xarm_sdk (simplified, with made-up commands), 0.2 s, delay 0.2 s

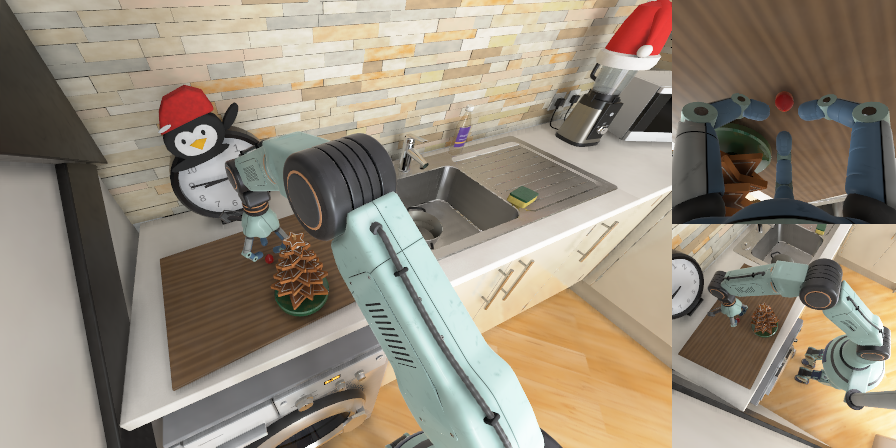R 587 86 964, -1 0 -100, 43 -90 -1, 34, tips 0 -25 133, 22 13 133, -22 13 133. Base. Camera 45 170 1539, 64 -36 -68, -49 -87 0
arm.set_servo_cartesian([586.6, 86.3, 963.8, -179.6, 0.4, 25.2])
arm.set_gripper_position(204)
arm.move_thumb(0.0, -25.0, 132.5)
arm.move_index(21.6, 12.6, 132.6)
arm.move_middle(-21.8, 12.7, 132.8)
base.move(0.0, 0.0, 0.0)

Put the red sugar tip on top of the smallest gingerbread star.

arm.set_servo_cartesian([586.0, 85.5, 937.9, -179.6, 0.4, 25.2])
arm.move_thumb(0.0, -24.7, 132.6)
arm.move_index(21.4, 12.6, 133.1)
arm.move_middle(-22.1, 12.9, 133.0)
base.move(0.2, -0.1, 0.0)
